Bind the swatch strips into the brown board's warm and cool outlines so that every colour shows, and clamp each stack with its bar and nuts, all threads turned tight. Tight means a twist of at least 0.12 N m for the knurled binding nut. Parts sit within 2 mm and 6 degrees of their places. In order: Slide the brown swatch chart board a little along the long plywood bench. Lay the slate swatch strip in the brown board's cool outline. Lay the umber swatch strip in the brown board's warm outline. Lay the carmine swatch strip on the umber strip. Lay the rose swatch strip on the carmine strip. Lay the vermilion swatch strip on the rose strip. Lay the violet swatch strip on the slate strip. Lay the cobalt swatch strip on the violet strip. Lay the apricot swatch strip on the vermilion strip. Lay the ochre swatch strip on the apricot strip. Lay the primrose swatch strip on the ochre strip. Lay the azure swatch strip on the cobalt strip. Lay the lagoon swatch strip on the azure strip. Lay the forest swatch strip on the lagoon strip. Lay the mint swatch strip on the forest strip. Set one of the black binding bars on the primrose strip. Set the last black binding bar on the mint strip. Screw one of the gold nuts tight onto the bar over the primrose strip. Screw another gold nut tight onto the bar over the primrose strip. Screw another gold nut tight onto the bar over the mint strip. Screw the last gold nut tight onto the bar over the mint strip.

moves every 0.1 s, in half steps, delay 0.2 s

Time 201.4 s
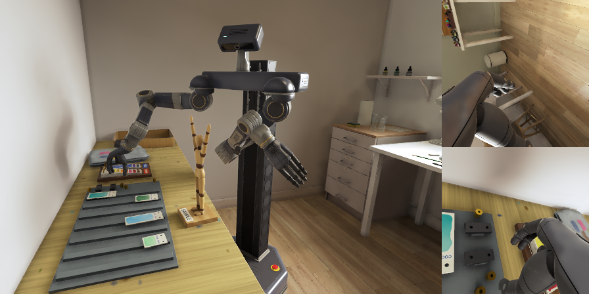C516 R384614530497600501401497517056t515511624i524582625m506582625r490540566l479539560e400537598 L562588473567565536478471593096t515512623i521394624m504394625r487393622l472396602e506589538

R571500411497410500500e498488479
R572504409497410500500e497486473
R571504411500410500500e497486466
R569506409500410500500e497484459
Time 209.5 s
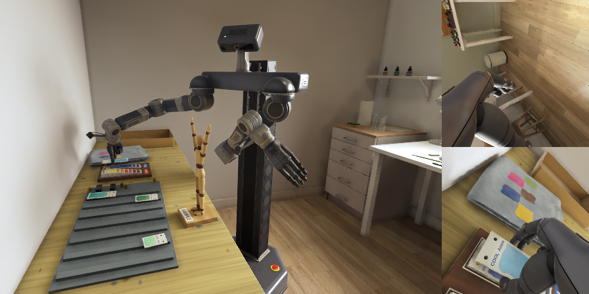C516 R354619587499600503467497594051t515514624i524580625m507580625r490541562l478540556e410551620 L562588473567565536478471593096t515512623i521394624m504394625r487393622l472396602e506589538

R500502503
hold
R503500500
hold
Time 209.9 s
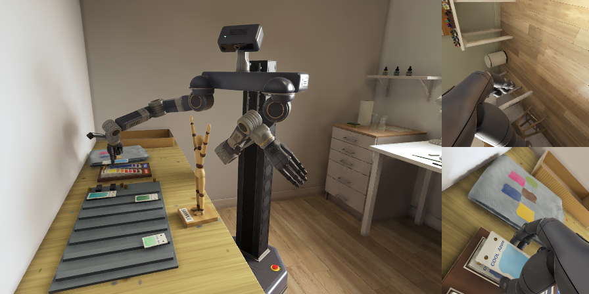C516 R353619588499600503467497594051t515513624i524580625m507580625r490541562l478540556e410551620 L562588473567565536478471593096t515512623i521394624m504394625r487393622l472396602e506589538

hold
Rt502504500m499498500
hold
R503500500
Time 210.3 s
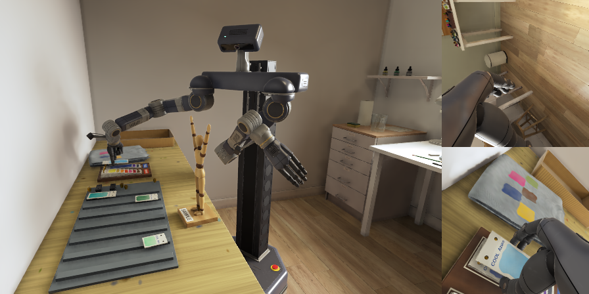C516 R353619588499600503467497594051t515513624i524580625m507580625r490541562l478540556e410551620 L562588473567565536478471593096t515512623i521394624m504394625r487393622l472396602e506589538

R503506500
R503510500
R503510500
R500508500
